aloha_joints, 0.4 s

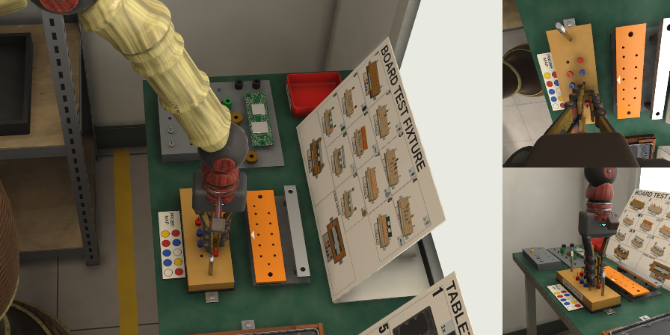R joints 35 27 38 89 0 26 -88, 475 -307 52, -1 1 -100, 81 -59 -1, 9. Torso joints 263. Camera -51 -949 1386, 41 44 -80, 79 -61 7
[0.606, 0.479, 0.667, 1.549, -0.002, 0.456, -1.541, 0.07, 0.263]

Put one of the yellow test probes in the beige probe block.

[0.606, 0.488, 0.651, 1.561, 0.000, 0.449, -1.543, 0.18, 0.263]
